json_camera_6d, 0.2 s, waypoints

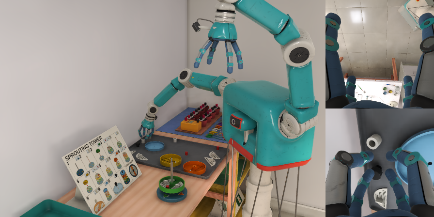R -116 177 2190, -25 86 44, 27 50 -82, 30, tips 0 -21 123, 21 0 123, 0 22 124, -22 0 123. L 171 -132 1028, -8 96 28, -28 -29 91, 126, tips 0 73 123, 73 0 123, 0 -73 123, -73 0 123. Base. Camera 916, -2 -95 -31
{"right": {"position": [-0.116, 0.177, 2.190], "rotation": [0.930, 0.088, 0.357, 0.269, 0.500, -0.823], "gripper": 0.030, "thumb": [0.000, -0.021, 0.123], "index": [0.021, 0.000, 0.123], "middle": [0.000, 0.022, 0.124], "ring": [-0.022, 0.000, 0.123]}, "left": {"position": [0.171, -0.132, 1.028], "rotation": [-0.958, 0.010, -0.288, -0.278, -0.294, 0.914], "gripper": 0.126, "thumb": [0.000, 0.073, 0.123], "index": [0.073, 0.000, 0.123], "middle": [0.000, -0.073, 0.123], "ring": [-0.073, 0.000, 0.123]}, "base": [0.000, 0.000, 0.000]}

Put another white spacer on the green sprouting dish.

{"right": {"position": [-0.120, 0.172, 2.211], "rotation": [0.928, 0.089, 0.361, 0.270, 0.503, -0.821], "gripper": 0.030, "thumb": [0.000, -0.022, 0.123], "index": [0.022, 0.000, 0.123], "middle": [0.000, 0.022, 0.124], "ring": [-0.022, 0.000, 0.123]}, "left": {"position": [0.171, -0.132, 1.027], "rotation": [-0.958, 0.011, -0.288, -0.278, -0.294, 0.914], "gripper": 0.126, "thumb": [0.000, 0.073, 0.123], "index": [0.073, 0.000, 0.123], "middle": [0.000, -0.073, 0.123], "ring": [-0.073, 0.000, 0.123]}, "base": [0.000, 0.000, 0.000]}
